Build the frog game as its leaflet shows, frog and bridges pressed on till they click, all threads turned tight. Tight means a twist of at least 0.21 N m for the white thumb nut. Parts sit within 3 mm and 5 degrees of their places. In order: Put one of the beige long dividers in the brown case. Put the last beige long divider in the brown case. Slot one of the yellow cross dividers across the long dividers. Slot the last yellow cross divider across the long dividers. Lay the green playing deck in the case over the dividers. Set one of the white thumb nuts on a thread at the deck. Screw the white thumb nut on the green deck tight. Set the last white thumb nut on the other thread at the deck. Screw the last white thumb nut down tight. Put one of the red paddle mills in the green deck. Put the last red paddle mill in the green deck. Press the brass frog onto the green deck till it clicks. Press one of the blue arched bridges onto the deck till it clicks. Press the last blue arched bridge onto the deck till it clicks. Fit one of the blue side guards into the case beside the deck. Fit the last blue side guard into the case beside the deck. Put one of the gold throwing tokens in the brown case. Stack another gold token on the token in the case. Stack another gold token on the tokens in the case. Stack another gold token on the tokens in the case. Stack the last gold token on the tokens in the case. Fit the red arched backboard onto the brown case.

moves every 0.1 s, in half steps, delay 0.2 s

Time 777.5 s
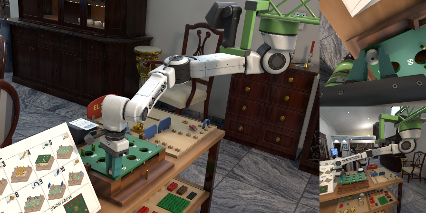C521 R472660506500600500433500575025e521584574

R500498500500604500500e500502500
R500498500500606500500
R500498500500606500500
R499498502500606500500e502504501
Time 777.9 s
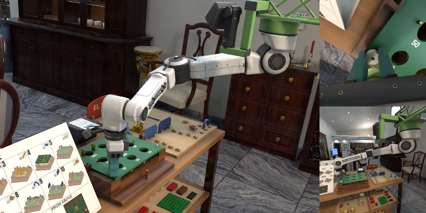C521 R472660506500600500496500600025e521585574

R499498502500604500500
R500498500502604501500
R500498500502606501500e501504498
R500498500500606500500
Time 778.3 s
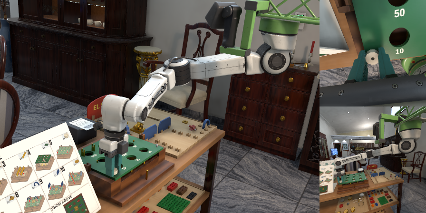C521 R472660506500600500568500574025e522587574

R500498500500604500500
R500498500502604501500e503506499
R500498500501606503500
R500498500499606502500
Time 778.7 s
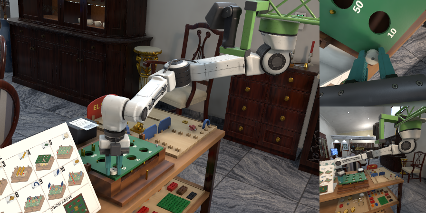C521 R472660506500600500600500504025e522589575

R498498499499604502500e503510499
R498498499500604500500
R498498499499604502500
R497498501499604502500e502510501
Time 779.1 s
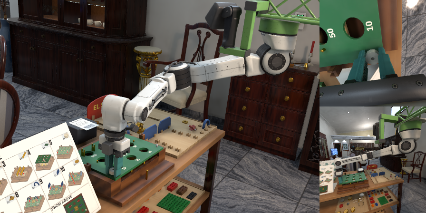C521 R472660506500600500574500432025e523591574

R497498501499606502500
R497498501499606502500
R497498501501606503500e504512498
R497498501502604501500
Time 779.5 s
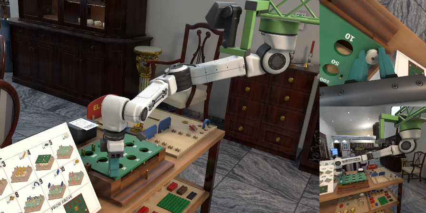C521 R472660506500600500504500400025e524594574

R497498501500604500500e504512498
R497498501501606503500
R499496502501606503500
R499496502501604503500e503512495
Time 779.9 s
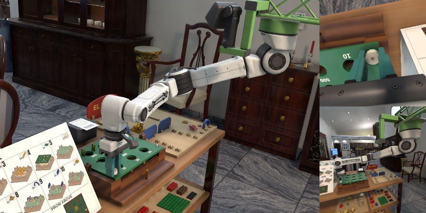C521 R472660506500600500432500426025e525597573

R499496502499604502500
R499496502499582502510
R499496502500540500500
hold
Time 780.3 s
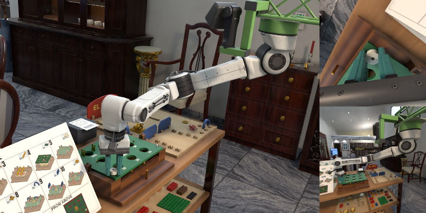C521 R472660506500600500400500494025e526601573

hold
hold
R501500498
R501500498502476501500
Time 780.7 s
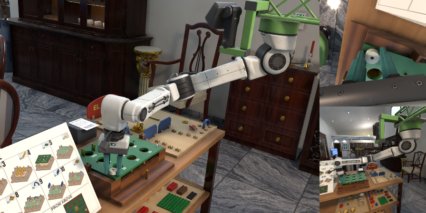C521 R471659506500600500400500504035e526601573

R501500498502434501500e494482506
R500500500500406500500
R500500500498398499500
R503500499500396500500e493484505
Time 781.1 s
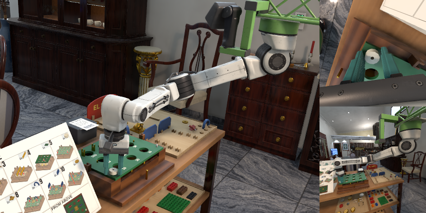C521 R471660506499600501404500472035e525598573

R503498499500394500500
R500498500501394498500
R500500500501396498500e496484500
R500500500500396500500
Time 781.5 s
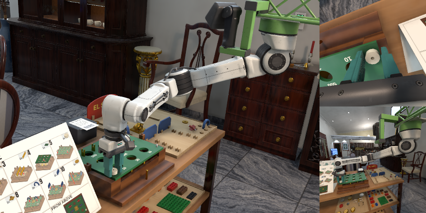C521 R472659506499600500452500413035e524595574

R499498502500396500500
R500498500500394500500e495484501
R500498500500394500500
R502498501501396498500
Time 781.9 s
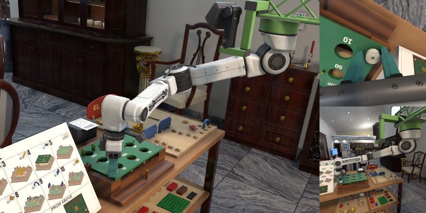C521 R471660506500600500527500404035e523592574

R502500501501396498500e497486501
R500500500500396500500
R500498500500396500500
R500498500500396500500e497486501
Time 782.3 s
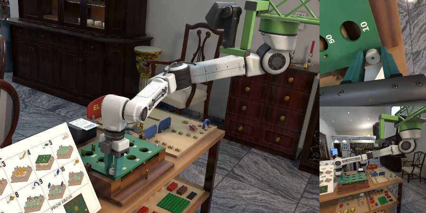C521 R472660506500600500587500451035e522590575

R500498500500394500500
R500498500500394500500
R502502501500396500500e496490500
R500500500500396500500
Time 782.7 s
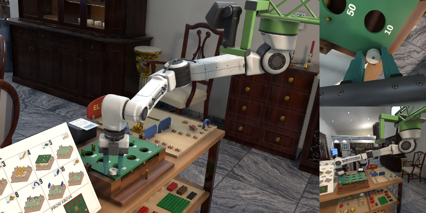C521 R471659506500600500596500528035e522588575

R500498500500396500500
R500498500500396500500e498492499
R500500500500394500500
R500500500500394500500
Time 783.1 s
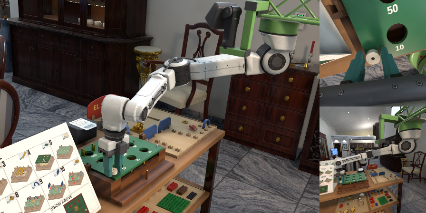C521 R472660506500600500549500587035e521586575

R502500501500396500500e497490498
R500498500500396500500
R500498500500396500500
R500500500500418500500
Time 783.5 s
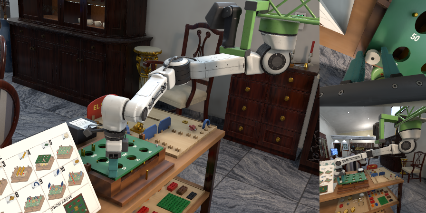C521 R472660506500600500473500596035e521584574

R500498500500460500500
hold
hold
hold
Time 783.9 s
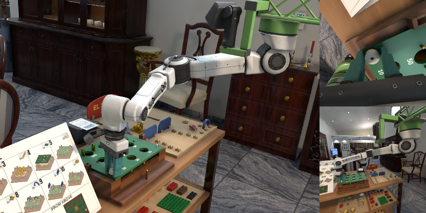C521 R472660506500600500432500573035e521584574

R500500500500500500484
hold
hold
hold
hold
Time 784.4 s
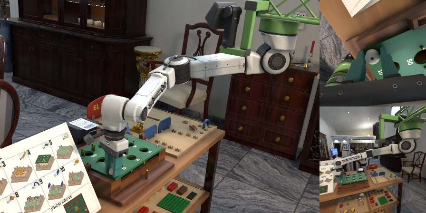C521 R472660506500600500432500573025e521584574

hold
R499498502500524500493e498492499
R499498502500566500504
R499498502500594500500
R499498502502604501500e502504501
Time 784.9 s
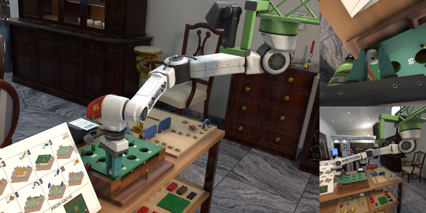C521 R472660506500600500442500582025e521584574

R500498500502606501500
R500498500500606500500
R500498500499604502500e499502502
R499498502501604503500
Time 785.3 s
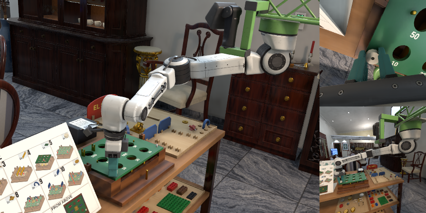C521 R472660506500600500516500599025e521586574

R500498500502604501500
R500498500500606500500e502508501
R500498500500606500500
R500498500500604500500
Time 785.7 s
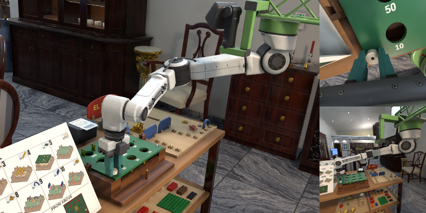C521 R472660506500600500581500559025e522587575

R500498500499604502500e501506503
R500498500499606502500
R498498499500606500500
R498498499500604500500e504510500
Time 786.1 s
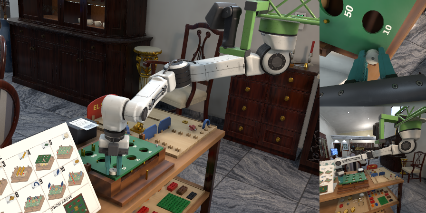C521 R472660506500600500599500485025e522589575

R498498499499604502500
R498498499501604503500e503508499
R497498501501606503500
R497498501499606502500e501510498
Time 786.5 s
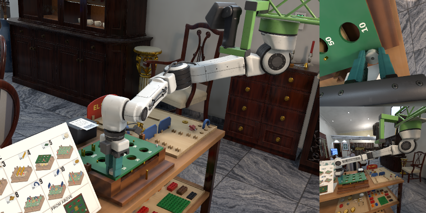C521 R472660506500600500559500419025e523591574

R497498501499604502500
R497498501499604502500
R497498501501606503500e504512498
R497498501501606503500
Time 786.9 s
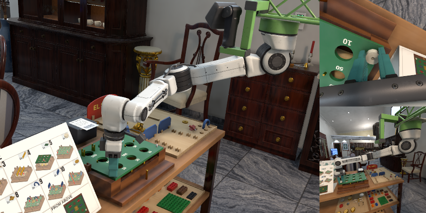C521 R472660506500600500485500401025e524595574

R497498501501604503500
R497498501501604503500e504512498
R497496501501606503500
R499496502501606503500
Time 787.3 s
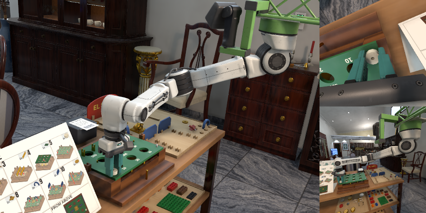C521 R472660506500600500419500441025e525598573

R499496502499580502510
R499496502500538500500e501502498
R499496502502510501500
R500498500
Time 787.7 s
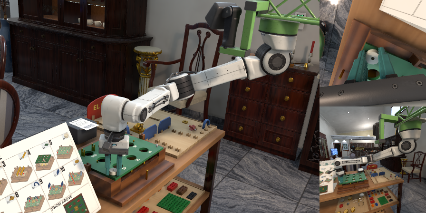C521 R472660506500600500400500502025e526600573

hold
hold
R500500500500476500500
R500500500500436500500
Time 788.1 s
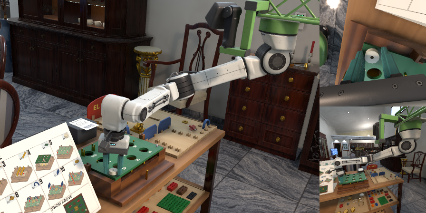C521 R471660506500600501400500504035e526600573

R500498500500406500500e493482508
R501498498500396500500
R500498500500396500500
R503500499501396498500e494482503
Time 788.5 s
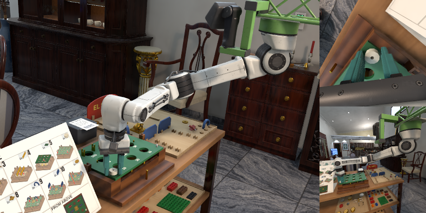C521 R471660506499600501411500454035e525597573

R502498501501394498500
R500498500500394500500
R500500500500396500500e495484501
R500498500501396498500
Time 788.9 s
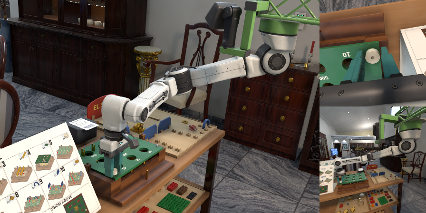C521 R472660506500600501470500405035e524594574

R499498502501396498500
R502500501500396500500e495486504
R500498500500394500500
R500498500500394500500
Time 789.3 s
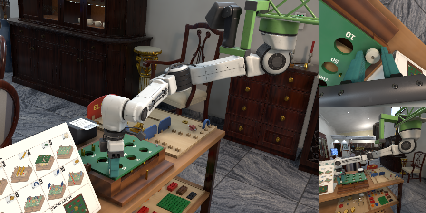C521 R472660506500600501545501411035e523591575

R500500500501396498500e498488499
R500500500501396498500
R500498500500396500500
R500500500500396500500e497488501
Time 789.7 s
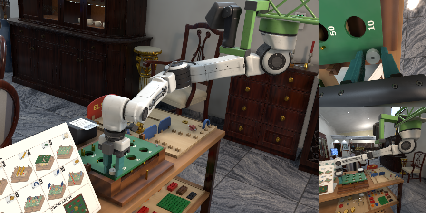C521 R471660506500600501595500469035e522589574

R500498500500394500500
R500498500500394500500
R500498500500396500500e497490498
R500500500500396500500
